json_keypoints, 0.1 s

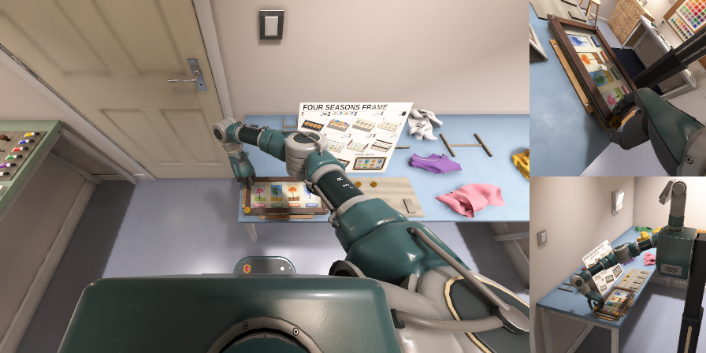R 467 70 832, 0 1 -100, -86 -51 0, 28, tips 15 25 124, 24 68 125, 6 69 125, -10 40 66, -21 39 59. Base. Head 0 62. Camera 119 -1 1495, 47 0 -88, 0 -100 0
{"arm": {"points": [467.0, 69.0, 951.9, 487.5, 81.9, 831.9, 446.0, 57.3, 831.8], "thumb": [15.3, 25.4, 124.1], "index": [23.8, 68.3, 125.2], "middle": [6.1, 69.0, 124.9], "ring": [-9.8, 40.2, 65.9], "little": [-21.0, 38.9, 59.5]}, "base": [0.0, 0.0, 0.000], "head": [0.001, 1.081]}

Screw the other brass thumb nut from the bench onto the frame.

{"arm": {"points": [466.6, 69.0, 951.4, 487.3, 81.3, 831.5, 446.6, 57.6, 831.3], "thumb": [15.2, 26.8, 124.1], "index": [23.8, 66.2, 125.2], "middle": [6.1, 67.1, 124.9], "ring": [-9.9, 40.2, 65.9], "little": [-21.2, 39.3, 59.1]}, "base": [0.0, 0.1, 0.000]}
